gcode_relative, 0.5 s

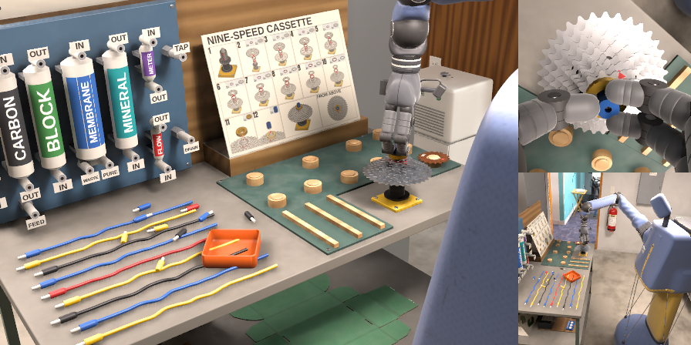R 582 -501 942, 1 8 -100, -35 93 7, 4, tips 0 -15 157, 15 10 159, -15 13 159. Camera -172 675 1521, 65 -64 -41, -72 -69 -5

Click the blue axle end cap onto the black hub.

G91 G1 X0.9 Y-0.5 Z9.9 A0.0 B0.0 C0.0 S0.0
